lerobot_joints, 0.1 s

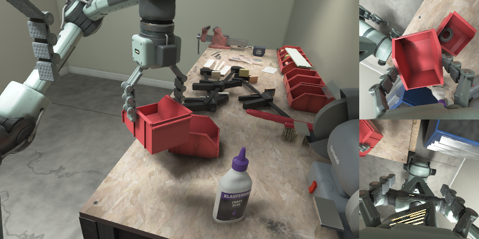R joints 160 9 -105 76 -22 107 -113, 331 39 1192, 0 0 -100, 0 -100 0, 116. L joints -12 128 42 102 134 -104 -5, 410 301 1061, -1 0 -100, 66 75 -1, 102. Torso joints 235. Camera 565 -151 1317, -18 85 -50, 97 25 6
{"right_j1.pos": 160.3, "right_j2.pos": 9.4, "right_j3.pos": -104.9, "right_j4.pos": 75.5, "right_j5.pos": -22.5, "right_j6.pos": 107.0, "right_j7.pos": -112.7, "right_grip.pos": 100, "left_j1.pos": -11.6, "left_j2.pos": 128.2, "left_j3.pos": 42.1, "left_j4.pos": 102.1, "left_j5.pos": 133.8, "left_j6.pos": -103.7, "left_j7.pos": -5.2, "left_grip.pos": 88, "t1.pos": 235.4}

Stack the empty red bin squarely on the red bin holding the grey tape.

{"right_j1.pos": 160.3, "right_j2.pos": 9.4, "right_j3.pos": -104.9, "right_j4.pos": 75.5, "right_j5.pos": -22.5, "right_j6.pos": 107.0, "right_j7.pos": -112.7, "right_grip.pos": 100, "left_j1.pos": -12.9, "left_j2.pos": 126.9, "left_j3.pos": 43.5, "left_j4.pos": 100.9, "left_j5.pos": 131.8, "left_j6.pos": -104.8, "left_j7.pos": -14.8, "left_grip.pos": 83, "t1.pos": 235.4}
